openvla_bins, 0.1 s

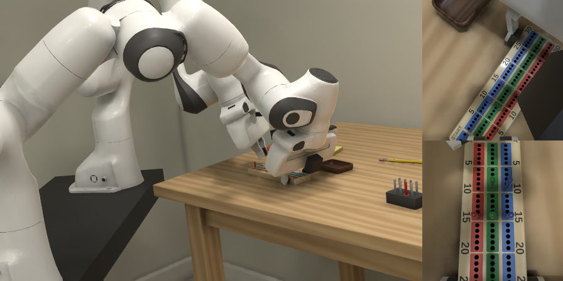R 209 86 1724, -15 82 55, 80 -23 56, 55. L 129 28 1798, 43 90 9, -31 24 -92, 12. Camera 501, -11 -97 -22

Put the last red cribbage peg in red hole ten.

128 128 128 128 128 128 142 122 130 134 128 128 128 39
